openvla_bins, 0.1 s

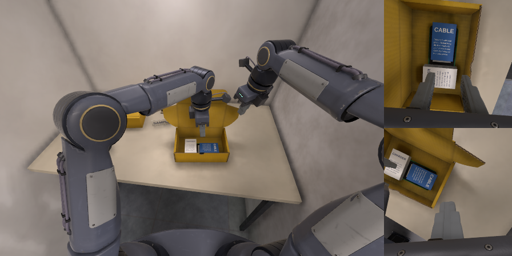R 183 -63 577, -11 52 85, 86 -37 34, 0. L 42 7 637, 7 69 72, 0 72 -69, 36. Base. Head 0 46. Camera 630, 0 -69 -72

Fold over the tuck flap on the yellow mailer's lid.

118 118 127 129 131 137 0 114 120 117 127 132 124 83 128 128 128 128 128
